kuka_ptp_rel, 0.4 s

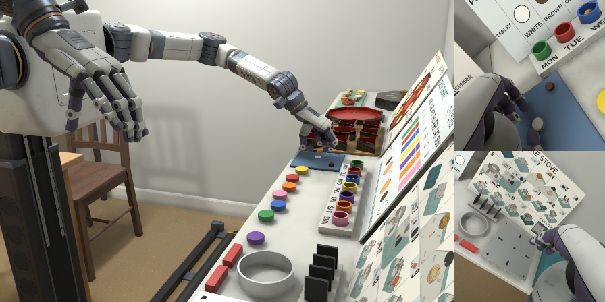R joints 86 80 -59 126 -101 86 -136, 460 -333 301, 0 0 -100, 100 0 0, 96, tips 15 -12 123, 21 106 124, 4 106 125, -13 107 122, -28 104 102. L joints 72 63 -91 89 56 -40 42, 625 384 28, 3 0 -100, -100 0 -3, 15, tips 17 -26 106, 17 -68 108, 7 -44 74, -10 -40 66, -21 -39 60. Torso joints 687. Base. Camera 848 -796 459, -38 87 -33, 92 38 -5

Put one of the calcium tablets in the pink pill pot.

R: PTP_REL {A1 0.02, A2 0.11, A3 0.04, A4 0.12, A5 0.06, A6 0.00, A7 0.03}
L: PTP_REL {A1 -2.48, A2 -1.32, A3 -0.09, A4 -1.94, A5 -2.12, A6 2.27, A7 1.38}
L: GRIP(15.3)
